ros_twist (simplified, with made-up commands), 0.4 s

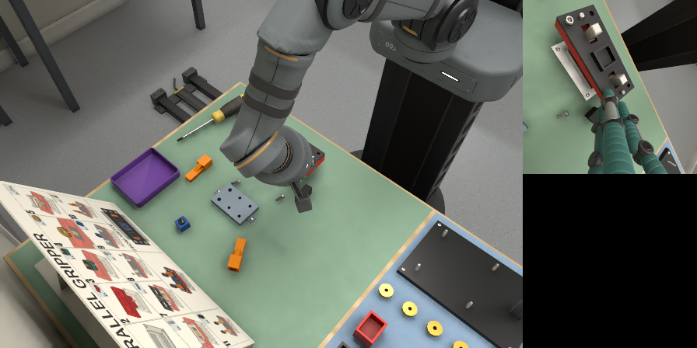R 413 -25 75, -55 -11 -83, -79 -25 56, 17. Base. Camera 840 297 809, -40 -42 -82, -69 72 -3

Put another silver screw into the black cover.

twist: {linear: {x: 0.000, y: 0.000, z: 0.029}, angular: {x: 0.00, y: 0.00, z: 0.00}}
gripper: {position: 0.028}
cmd_vel: {linear: {x: 0.000, y: 0.000}, angular: {z: 0.000}}
